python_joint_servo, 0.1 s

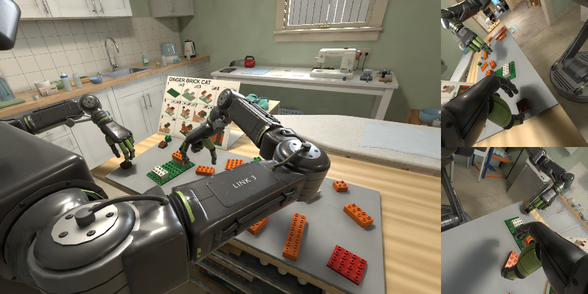R joints 84 29 -78 86 115 -76 -57, 453 -27 100, -1 2 -100, -36 93 3, 78, tips 15 0 124, 23 93 125, 7 93 125, -10 40 66, -21 40 59. L joints 44 73 -41 106 113 -78 -62, 387 299 60, 1 -3 -100, -6 100 -3, 46, tips 15 -16 124, 24 -77 125, 6 -77 125, -10 -40 66, -21 -39 59. Torso joints 375. Base. Camera 0 -407 490, 72 47 -51, 52 -86 -6
right.servo_j([1.458, 0.505, -1.368, 1.502, 2.013, -1.321, -0.994])
right.gripper.move(0.078)
right.move_thumb(0.015, 0.000, 0.124)
right.move_index(0.023, 0.093, 0.125)
right.move_middle(0.007, 0.093, 0.125)
right.move_ring(-0.010, 0.040, 0.066)
right.move_little(-0.021, 0.040, 0.059)
left.servo_j([0.767, 1.280, -0.709, 1.844, 1.975, -1.361, -1.083])
left.gripper.move(0.046)
left.move_thumb(0.015, -0.016, 0.124)
left.move_index(0.024, -0.077, 0.125)
left.move_middle(0.006, -0.077, 0.125)
left.move_ring(-0.010, -0.040, 0.066)
left.move_little(-0.021, -0.039, 0.059)
torso.move(0.375)
base.move(0.000, 0.000, 0.000)

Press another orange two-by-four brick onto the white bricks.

right.servo_j([1.448, 0.573, -1.362, 1.518, 2.075, -1.441, -1.177])
right.move_little(-0.021, 0.039, 0.060)
left.servo_j([0.769, 1.281, -0.708, 1.844, 1.976, -1.364, -1.081])
left.move_ring(-0.010, -0.040, 0.065)
left.move_little(-0.021, -0.040, 0.058)
torso.move(0.373)
